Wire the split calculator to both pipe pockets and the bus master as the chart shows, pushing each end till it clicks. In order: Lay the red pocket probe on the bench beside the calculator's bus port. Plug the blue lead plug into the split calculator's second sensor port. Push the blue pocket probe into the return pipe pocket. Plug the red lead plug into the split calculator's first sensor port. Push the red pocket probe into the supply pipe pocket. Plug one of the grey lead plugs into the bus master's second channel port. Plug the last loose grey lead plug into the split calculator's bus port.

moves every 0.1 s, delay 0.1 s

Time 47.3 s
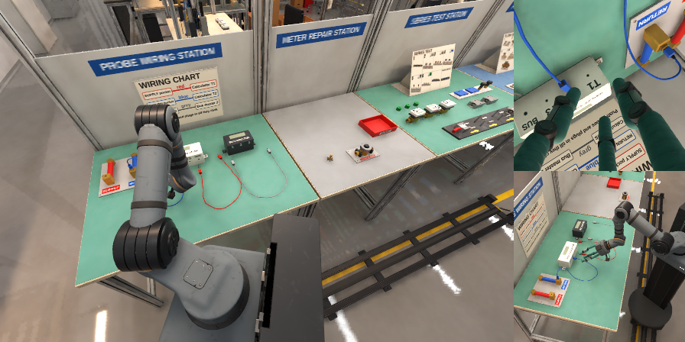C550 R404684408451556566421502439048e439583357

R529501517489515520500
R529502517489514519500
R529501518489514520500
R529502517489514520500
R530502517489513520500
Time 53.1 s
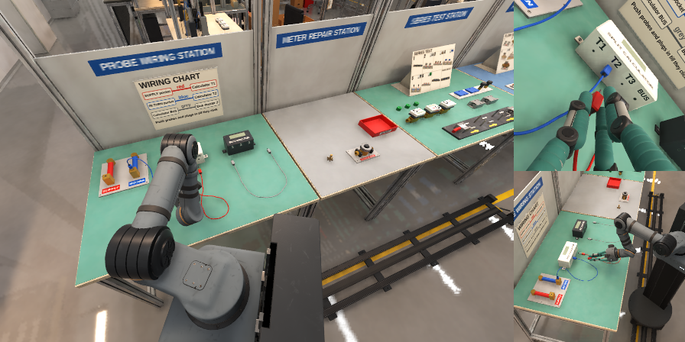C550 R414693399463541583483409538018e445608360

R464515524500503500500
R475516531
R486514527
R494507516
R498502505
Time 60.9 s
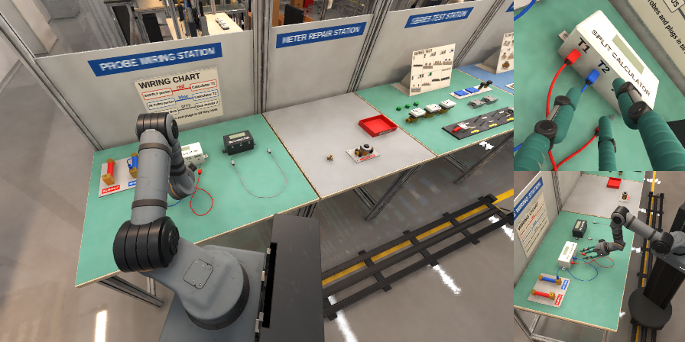C550 R417690414471557577480418554048e437589361

R537513500488501495500
R521521504492500497500
R506523507496500499500
R499515504
R499505501
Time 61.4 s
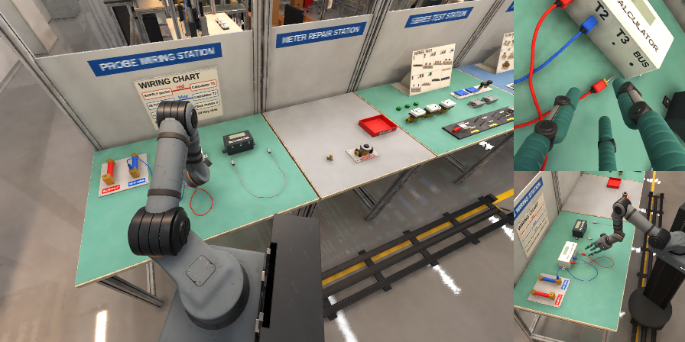C550 R431699415476572565475430567048e448587367

hold
hold
R499503503500503500500
R497506507499507499500
R495507509499511499500
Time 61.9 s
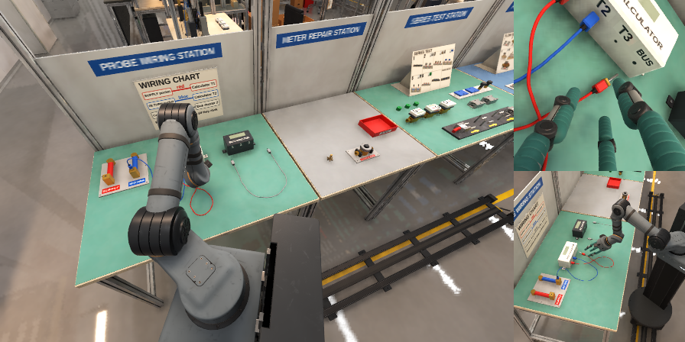C550 R431700415477572566477430568048e447588367

R495507509500515500492
R496508510501516500500
R496509510501514500483
R496511511500509500500
R498512511500504499491
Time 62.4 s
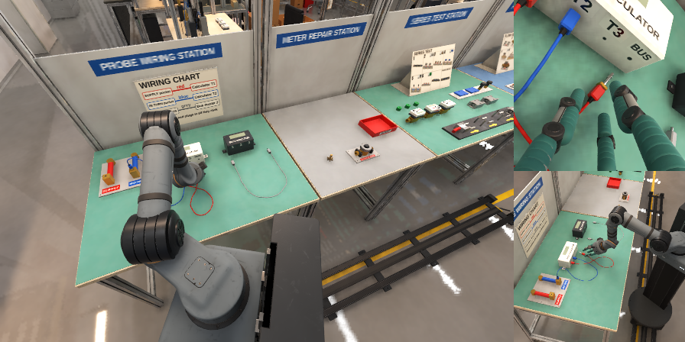C550 R429705421493572569494431572034e434593364

R500509507
R500505503500500500482
R499502501
hold
R500501500
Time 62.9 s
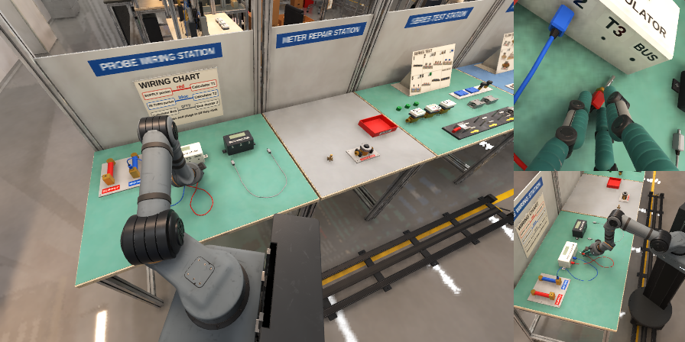C550 R428709424496572569496431572019e432597365

hold
hold
hold
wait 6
R500499499
R502488496
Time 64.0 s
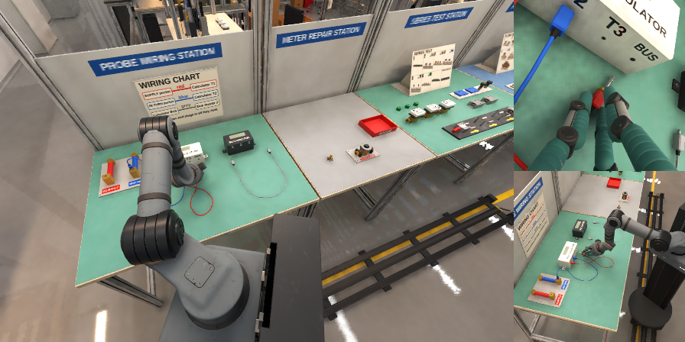C550 R428709424496572569496431572018e432597365

R503473494e503474496
R502460490500497499500
R499454488499493498500
R488457486498486495500
R477465486498480493500
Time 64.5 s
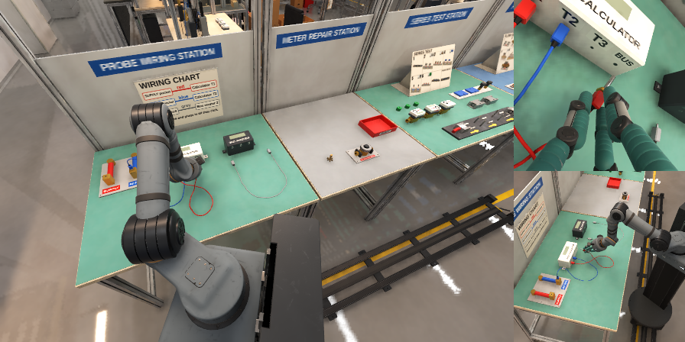C550 R429694420493572569491431572018e434582361

R471477488499476492500
R469486490500474492500
R470492491501473492500
R471494492502473492500
R471495492503473492500
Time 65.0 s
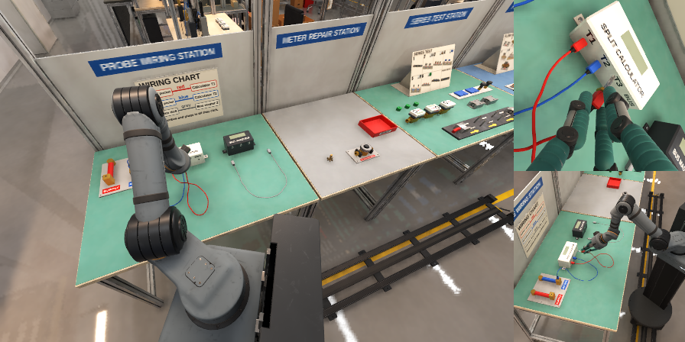C550 R414682413477576561452436561018e434569354

R471496492504473491500
R471496492506473491500
R472496492507474492500
R474496492507474492500
R475496492508474492500
